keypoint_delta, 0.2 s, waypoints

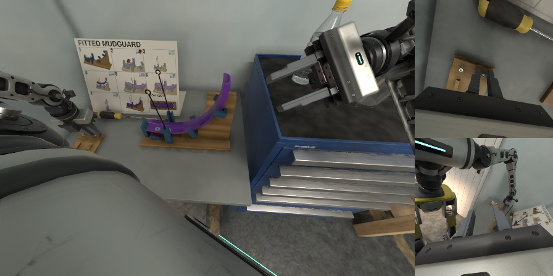R 121 149 209, -93 26 -25, -36 -57 73, 40. L -459 467 381, -1 99 15, 100 0 7, 16. Base. Head 31 53. Camera 1261, 0 80 60, 100 0 0

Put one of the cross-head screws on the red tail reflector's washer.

R500500500500500500500500500 L500500500484500499516500501 B500500500
